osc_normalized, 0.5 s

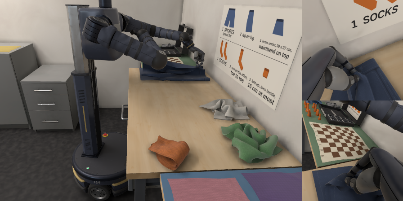R 270 231 276, -12 31 -94, 53 82 20, 0, tips 16 36 124, 17 50 125, 7 45 63, -10 43 56, -22 42 51. L 635 216 234, 7 -42 -91, -99 -16 0, 0, tips 16 -41 124, 17 -56 125, 6 -45 62, -10 -43 56, -22 -42 51. Base. Camera 437 -1190 624, -8 89 -45, 99 11 4

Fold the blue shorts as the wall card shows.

[0.083, -0.412, 0.286, 0.020, 0.036, 0.200, 1.00, 0.000, 0.000, 0.000, 0.000, 0.000, 0.000, 0.000, 0.000, 0.000, 0.000, 0.000, 0.000, 0.000, 0.000, 0.000, 0.053, -0.252, 0.133, -0.051, -0.013, 0.000, 1.00, 0.000, 0.000, 0.000, 0.000, 0.000, 0.000, 0.000, 0.000, 0.000, 0.000, 0.000, 0.000, 0.000, 0.000, 0.000, 0.000, 0.000, 0.000]
